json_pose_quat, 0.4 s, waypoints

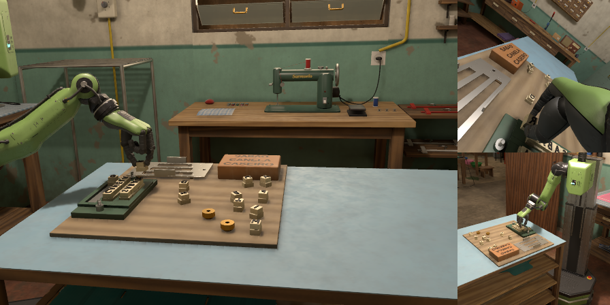R 453 -275 88, 8 -5 -100, 91 -40 9, 8, tips 15 30 124, 15 62 125, 6 44 71, -10 40 63. Base. Camera 431 -1369 407, 21 94 -27, 97 -23 -3
{"arm": {"position": [0.453, -0.275, 0.088], "rotation": [0.040, 0.837, 0.546, 0.020], "gripper": 0.008, "thumb": [0.015, 0.030, 0.124], "index": [0.015, 0.062, 0.125], "middle": [0.006, 0.044, 0.071], "ring": [-0.010, 0.040, 0.063]}, "base": [0.000, 0.000, 0.000]}

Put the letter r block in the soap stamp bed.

{"arm": {"position": [0.379, -0.277, 0.084], "rotation": [0.050, 0.836, 0.545, 0.044], "gripper": 0.004, "thumb": [0.015, 0.032, 0.124], "index": [0.015, 0.059, 0.124]}, "base": [0.000, 0.000, -0.001]}
